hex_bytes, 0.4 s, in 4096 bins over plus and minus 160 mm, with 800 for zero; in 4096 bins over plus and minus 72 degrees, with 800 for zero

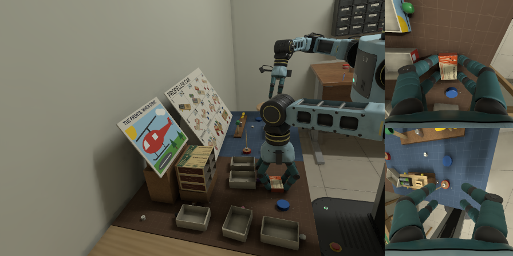R 340 345 1000, -27 91 -30, 27 37 89, 44, tips 19 -31 131, 19 30 131, -19 30 131, -19 -30 131. L 183 434 512, 0 100 0, 97 0 -23, 29, tips 19 21 131, 19 -25 131, -19 -23 131, -19 23 131. Base. Camera 450, -6 41 91, 99 14 0

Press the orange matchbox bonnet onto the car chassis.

800800800800800800990800800800800800800800800800800800800800800800800800800E6180170678680098472D800986720800682741800800800
